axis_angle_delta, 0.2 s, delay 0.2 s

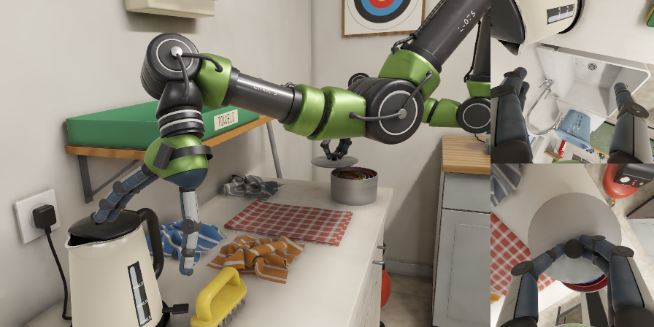R 503 -225 144, 17 -11 -98, -54 -84 0, 19, tips 0 -18 144, 12 18 146, -12 19 146. L 532 686 250, 33 34 -88, -94 6 -33, 126, tips 0 75 145, 12 -74 147, -12 -74 147. Base. Camera 176 1068 482, 44 -86 -26, -89 -44 -5

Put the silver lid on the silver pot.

right position: -5.6 1.2 -0.5; rotation: 0.02 1.00 0.00 0.2; gripper: 0.4; thumb: 0.0 2.5 -1.2; index: 0.0 -2.3 -1.0; middle: 0.0 -2.2 -0.9
left position: 0.0 0.0 0.0; rotation: 0.50 -0.86 -0.09 0.1
base: 0.0 0.0 0.0
